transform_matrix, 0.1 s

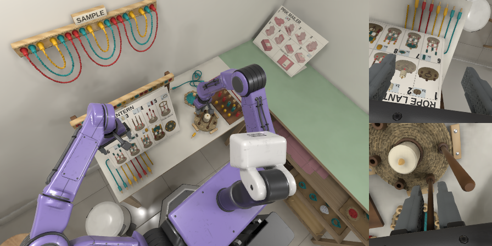R 464 -326 91, 0 0 -100, 6 100 0, 22. L 451 165 366, 0 0 -100, 0 100 0, 94. Base. Camera 121 182 1096, 30 -34 -89, -62 -78 9
right matrix: -0.998 0.062 -0.001 0.464 0.062 0.998 0.000 -0.326 0.001 0.000 -1.000 0.091; gripper: 0.022
left matrix: -1.000 -0.001 0.000 0.451 -0.001 1.000 -0.001 0.165 0.000 -0.001 -1.000 0.366; gripper: 0.094
base: 0.000 0.000 0.000

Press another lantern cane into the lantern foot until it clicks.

right matrix: -0.998 0.061 -0.002 0.463 0.061 0.998 -0.002 -0.326 0.002 -0.002 -1.000 0.098
left matrix: -1.000 -0.001 0.001 0.452 -0.001 1.000 0.000 0.165 -0.001 0.000 -1.000 0.366
